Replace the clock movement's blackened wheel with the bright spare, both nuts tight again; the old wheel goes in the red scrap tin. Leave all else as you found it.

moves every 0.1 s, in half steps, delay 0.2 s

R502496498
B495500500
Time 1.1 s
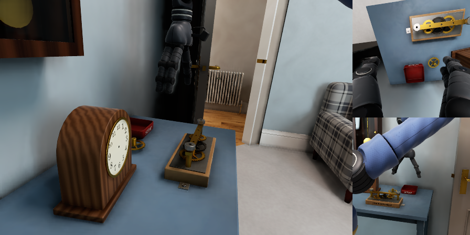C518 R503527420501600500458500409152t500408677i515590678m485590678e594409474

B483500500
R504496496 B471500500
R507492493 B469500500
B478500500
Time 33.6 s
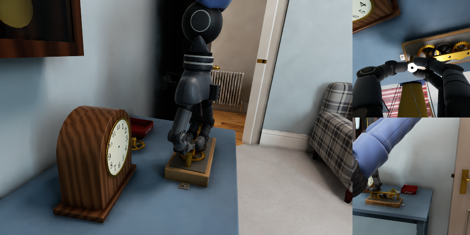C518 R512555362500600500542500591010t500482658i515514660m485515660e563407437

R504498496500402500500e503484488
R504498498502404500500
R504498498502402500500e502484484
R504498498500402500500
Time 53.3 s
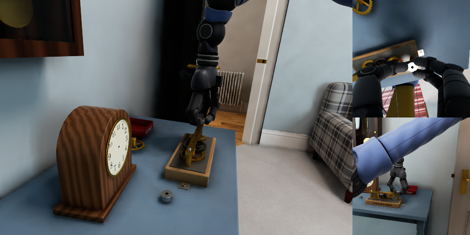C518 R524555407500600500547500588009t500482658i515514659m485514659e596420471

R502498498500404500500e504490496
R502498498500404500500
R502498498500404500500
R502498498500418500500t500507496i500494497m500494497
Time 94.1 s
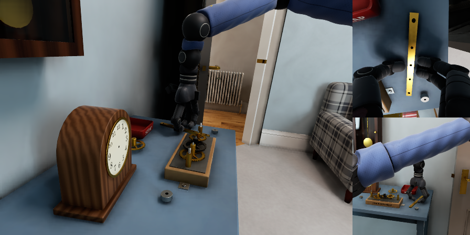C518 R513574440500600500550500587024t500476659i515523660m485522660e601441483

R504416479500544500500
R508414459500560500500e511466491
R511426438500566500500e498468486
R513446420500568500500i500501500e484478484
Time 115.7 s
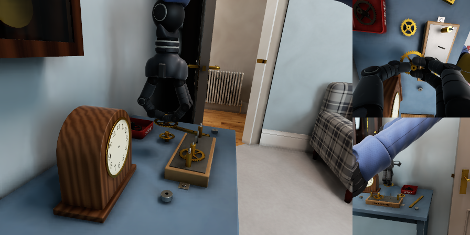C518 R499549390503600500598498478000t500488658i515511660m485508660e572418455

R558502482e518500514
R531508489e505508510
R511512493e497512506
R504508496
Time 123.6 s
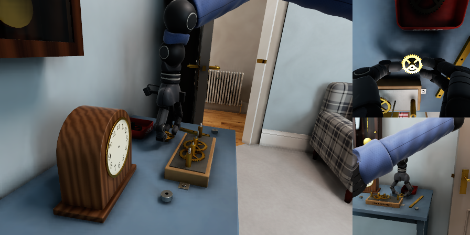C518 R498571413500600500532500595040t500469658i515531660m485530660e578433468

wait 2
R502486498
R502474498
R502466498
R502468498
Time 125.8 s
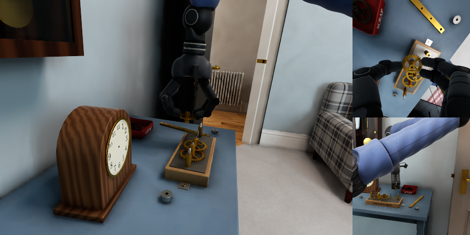C518 R513549400498600502600502505039t500469659i515531660m485530660e588428471

R515512486
R506510495500502500500
R502502498
hold
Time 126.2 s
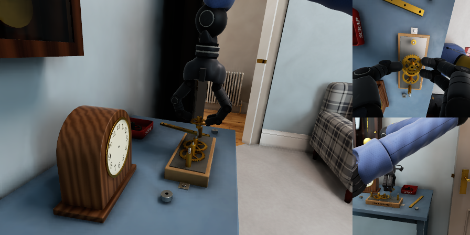C518 R520550395499600502597501476039t500469659i515531660m485530660e587427470

hold
hold
R500498498
R500500498
R500504498
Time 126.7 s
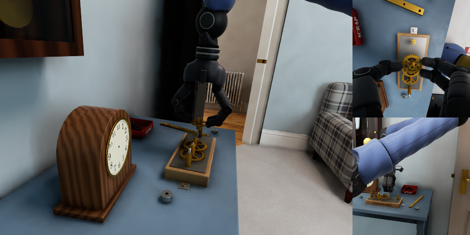C518 R520551395499600502597502476039t500469659i515531660m485530660e587427470

R502506496
R502508496
R502508498
R500506498
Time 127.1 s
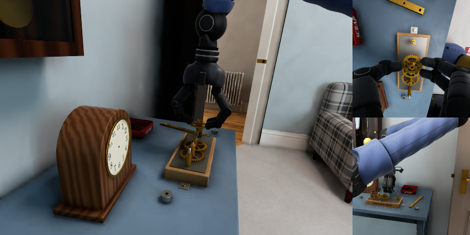C518 R520552395499600502597502476039t500469659i515531660m485530660e586428470

R500506498
R502508498
R502508498
R502506496
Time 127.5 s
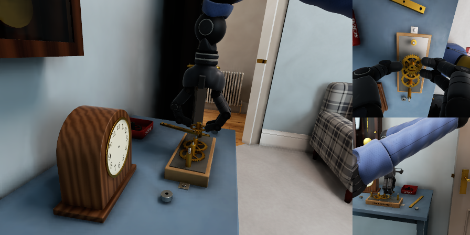C518 R520555395499600502597502476039t500469659i515531660m485530660e585429471

R502506496
R500506498
R500508498
R502508498
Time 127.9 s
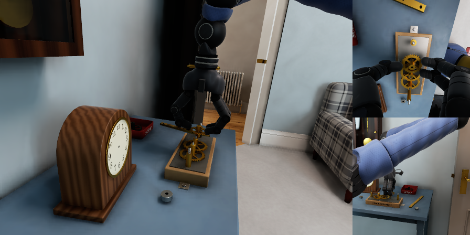C518 R520557395499600502597502476039t500469659i515531660m485530660e584431471

R502506498
R502506498
R502508498
R502508498
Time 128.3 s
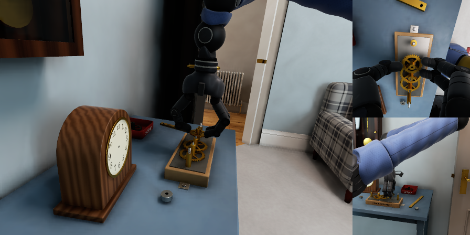C518 R520559395499600502597502476039t500469659i515531660m485530660e584432471

R502508498e496504498
R502508498
R502504496
hold
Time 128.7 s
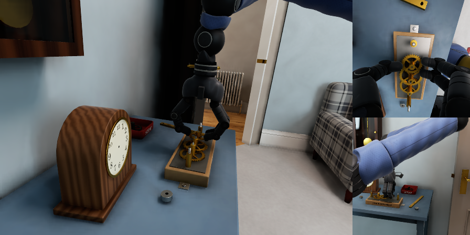C518 R520561395499600502597501476039t500469659i515531660m485530660e583433471

R500498498
hold
hold
Rt500503499i500498500m500499500
Rt500501500i500499500m500499500
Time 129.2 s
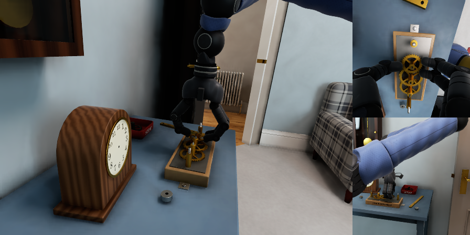C518 R520562395499600502597502476039t500469659i515531660m485530660e582433471

Rt500498500i500501500m500501500
Rt500497500i500503500m500503500
Rt500496500i500504501m500504500
Rt500497500i500502500
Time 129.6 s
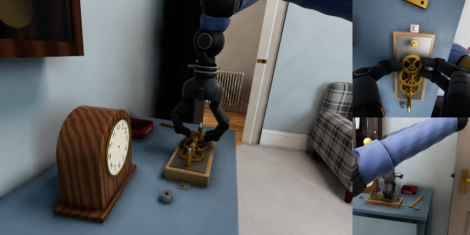C518 R520562395499600502597502476040t500468659i515531660m485530660e582433471

hold
hold
R502488498
R502466498
R501446506500496500500t500506500i500492500m500493500
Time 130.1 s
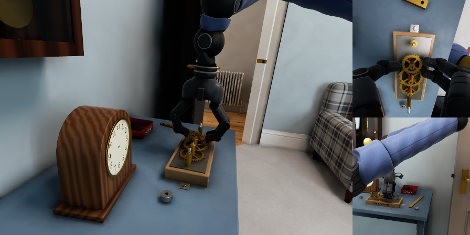C518 R520562395499600502597502476047t500465659i515534660m485534660e582433471

R497434525500484500500t500511500i500489500m500489500
R493442547500466498500t500507500i500494500e551460508
R490470570500448498500t500504500i500495500m500495500e554468512
R487490582500438498500t500502500i500497500m500497500e551494523
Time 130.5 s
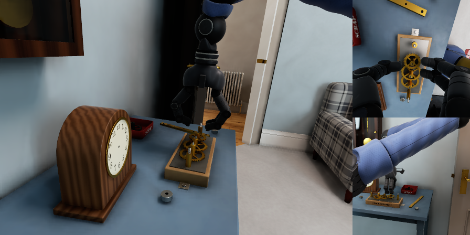C518 R520552397499600502598502481036t500470659i515528660m485529660e588429472

R486498588500434500500m500499500e547508525
R486498588500432500500t500498499i500499500e543508523
R487502586502430500500t500501498i500497499m500498499e534510520
R487510586502430500500t500500499i500499500m500499500e528512517
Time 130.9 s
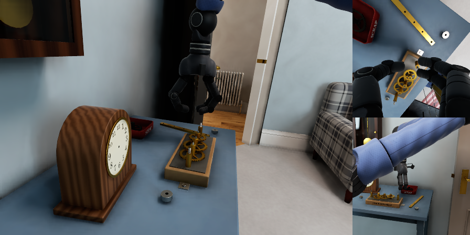C518 R517548415499600500597501525026t500474659i515523660m485523660e599425476

R488530576502430500500t500503499i500498499m500498499e513518513
R489554562502430500500t500501501i500501500m500501500e502534516
R492560541502446500500t500501501e492546517
R498552518502470500500m500501501
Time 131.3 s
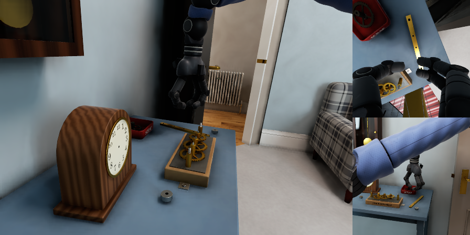C518 R514552434500600499571501571025t500475658i515522660m485522660e606427479

R500530502502488502500
R502510496
hold
R502498498500500500500
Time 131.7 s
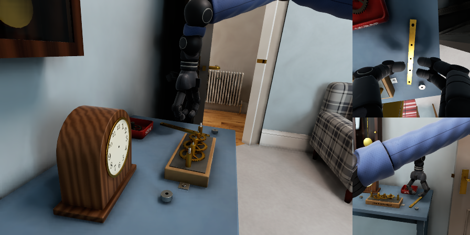C518 R513563440500600500549500587025t500476659i515522660m485523660e604434482

hold
R500498498
R500506498e497520506
R500520496e496544515
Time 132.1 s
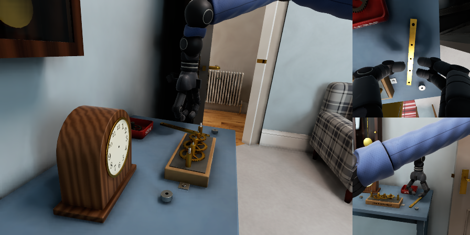C518 R513564440500600500549500587025t500476659i515522660m485523660e604434482

R502532498e496550517
R502536498t500501500m500499500
R502530498
R502520496t500503499i500498500m500498499
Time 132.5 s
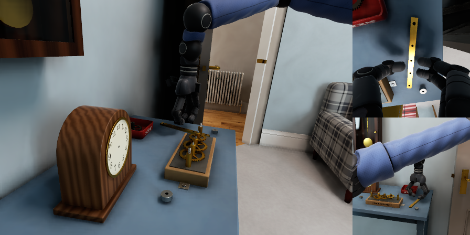C518 R513568440500600500549500587025t500476659i515522660m485523660e603440484

R500508498t500504500i500496500m500496500
R502502498t500501500i500499500m500499500
Rt500503499i500498499m500497499
Rt500503500i500495500m500495500
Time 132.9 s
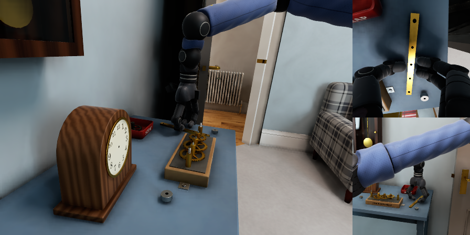C518 R513573440500600500549500587020t500478658i515521660m485521660e602443484

R500498498i500496500
Rt500503501i500496501m500496501
Rt500503500i500496500m500495500
Rt500504500i500495500m500495500
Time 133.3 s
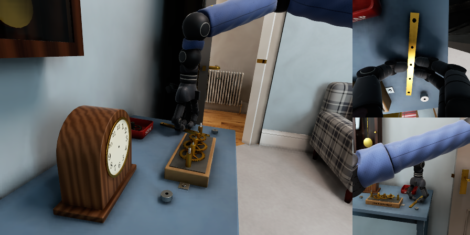C518 R513574440500600500549500587013t500481658i515517660m485517660e602444485

Rt500504500i500495500m500498500
Rt500501499i500499499m500499499
Rt500502498i500498498m500497498
Rt500504496i500496497m500495497
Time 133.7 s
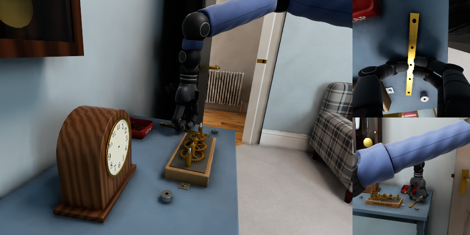C518 R513574440500600500549500587009t500483660i515514661m485514661e602444485

hold
Rt500506497i500495498
Rm500495498
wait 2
R502490498
R502486498
R500480498
